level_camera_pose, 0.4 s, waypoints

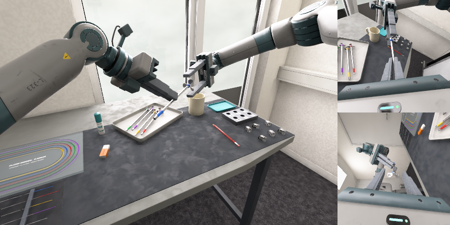R 66 185 559, -54 15 -83, 18 98 6, 63. L 3 189 473, 66 61 43, 73 -41 -55, 7. Camera 409, -1 46 89, 100 3 0
R517546390446515417518598506063 L501547368566561543573459445007

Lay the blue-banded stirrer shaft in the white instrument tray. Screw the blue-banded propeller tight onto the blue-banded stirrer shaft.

R516546390446515417450573546063 L501547368566561543573459445000
